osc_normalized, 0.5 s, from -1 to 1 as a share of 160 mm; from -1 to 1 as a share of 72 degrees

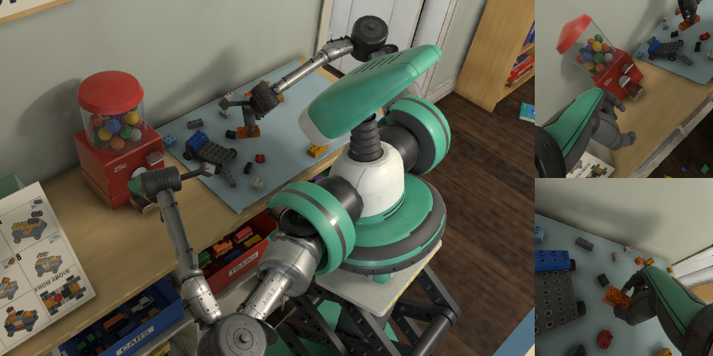R 510 -96 76, 0 -1 -100, 81 -59 1, 15, tips 15 25 124, 15 66 125, 6 44 69, -10 40 61, -21 40 54. L 393 335 179, 0 -1 -100, -92 38 0, 29, tips 15 -17 124, 15 -77 126, 6 -44 74, -10 -40 66, -22 -39 59. Base. Camera -280 829 1140, 42 -55 -72, -75 -66 6

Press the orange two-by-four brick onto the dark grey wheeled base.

[0.206, 0.546, 0.051, -0.001, 0.000, 0.487, 1.00, 0.000, 0.000, 0.000, 0.000, 0.000, 0.000, 0.001, 0.001, -0.031, 0.001, 0.007, -0.020, -0.008, 0.006, -0.012, 0.000, 0.000, 0.000, 0.000, 0.000, 0.000, 0.40, 0.000, 0.000, 0.000, 0.000, 0.000, 0.000, 0.000, 0.000, 0.000, 0.000, 0.000, 0.000, 0.000, 0.000, 0.000, 0.000, 0.000, 0.000]
